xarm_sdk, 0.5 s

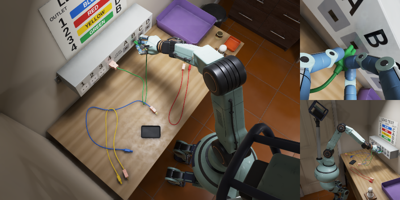R 514 -390 1053, 81 -26 -52, -6 -93 37, 9, tips 0 -18 146, -1 0 138, -16 10 146. Base. Camera 267 280 1978, 9 -38 -92, -94 -33 4
arm.set_servo_cartesian([513.7, -390.1, 1053.2, 144.9, -50.2, 24.8])
arm.set_gripper_position(53)
arm.move_thumb(0.0, -18.1, 146.4)
arm.move_index(-0.6, 0.4, 137.8)
arm.move_middle(-15.6, 9.6, 146.1)
base.move(0.0, 0.0, 0.0)

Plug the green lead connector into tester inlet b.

arm.set_servo_cartesian([526.7, -393.6, 1053.0, 144.5, -49.6, 25.7])
arm.set_gripper_position(0)
arm.move_thumb(0.0, -2.0, 138.3)
arm.move_index(-1.4, 0.0, 137.4)
arm.move_middle(-2.8, -9.6, 135.0)
base.move(-0.1, 0.0, 0.0)
